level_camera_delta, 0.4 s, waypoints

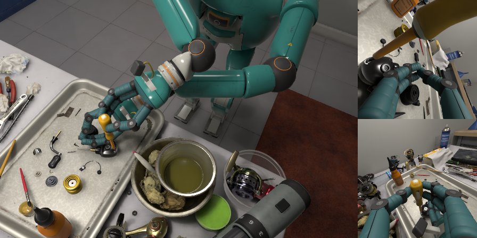R -103 479 328, -77 42 -48, -50 7 87, 16, tips 0 -18 145, 12 15 146, -12 16 146. L -175 593 351, -79 35 -51, -53 -80 27, 0, tips 0 7 145, 12 -1 145, -12 -2 146. Camera 1375, 8 81 58, 100 -9 0

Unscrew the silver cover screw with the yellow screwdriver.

R498504500501465499486t500523489i500480491m500483493 L500505499500500501500t500497499i500498500m500500500
